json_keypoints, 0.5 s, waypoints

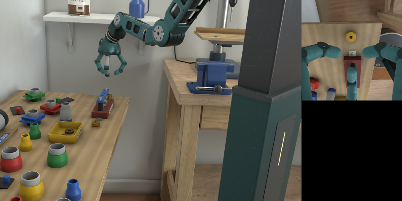R 612 -43 105, 0 0 -100, -98 -19 0, 41, tips 0 -29 137, 25 14 137, -25 14 137. Base. Camera -500 880 501, 65 -69 -33, -72 -70 6
{"arm": {"points": [612.5, -42.8, 224.6, 642.1, -37.0, 104.5, 581.8, -48.4, 104.7], "thumb": [0.0, -29.1, 136.8], "index": [25.1, 14.5, 136.7], "middle": [-25.1, 14.5, 136.7]}, "base": [0.0, 0.0, 0.000]}

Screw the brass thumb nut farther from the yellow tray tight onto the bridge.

{"arm": {"points": [618.3, -41.8, 217.5, 648.8, -37.6, 97.5, 587.9, -46.0, 97.5], "index": [25.3, 14.4, 136.6], "middle": [-25.3, 14.4, 136.6]}, "base": [0.3, 0.0, 0.000]}
